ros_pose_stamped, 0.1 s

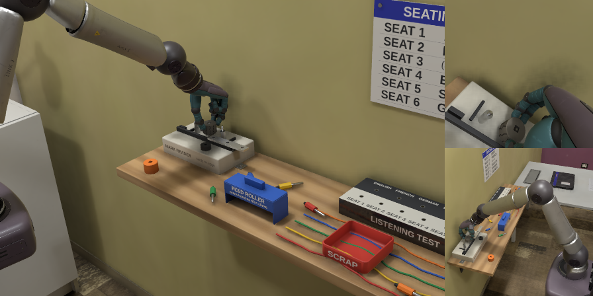R 660 26 85, 0 0 -100, 99 13 0, 30, tips 15 25 124, 24 70 125, 6 69 125, -10 40 61, -21 40 54. Base. Camera -115 -1101 701, 52 72 -45, 79 -61 -8
pose: {position: {x: 0.6603, y: 0.0263, z: 0.0853}, orientation: {x: 0.660, y: 0.752, z: -0.001, w: 0.002}}
gripper: {position: 0.0296}
thumb: {thumb_x: 0.0153, thumb_y: 0.0248, thumb_z: 0.1240}
index: {index_x: 0.0241, index_y: 0.0696, index_z: 0.1248}
middle: {middle_x: 0.0064, middle_y: 0.0693, middle_z: 0.1247}
ring: {ring_x: -0.0096, ring_y: 0.0399, ring_z: 0.0605}
little: {little_x: -0.0205, little_y: 0.0397, little_z: 0.0544}
base: {forward: 0.0000, left: 0.0000, turn_left: 0.000}

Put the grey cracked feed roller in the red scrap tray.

pose: {position: {x: 0.6602, y: 0.0236, z: 0.1202}, orientation: {x: 0.661, y: 0.750, z: 0.001, w: 0.004}}
gripper: {position: 0.0146}
thumb: {thumb_x: 0.0163, thumb_y: 0.0382, thumb_z: 0.1210}
index: {index_x: 0.0225, index_y: 0.0639, index_z: 0.1241}
middle: {middle_x: 0.0060, middle_y: 0.0639, middle_z: 0.1232}
ring: {ring_x: -0.0097, ring_y: 0.0404, ring_z: 0.0578}
little: {little_x: -0.0207, little_y: 0.0396, little_z: 0.0527}
base: {forward: 0.0001, left: 0.0001, turn_left: 0.000}
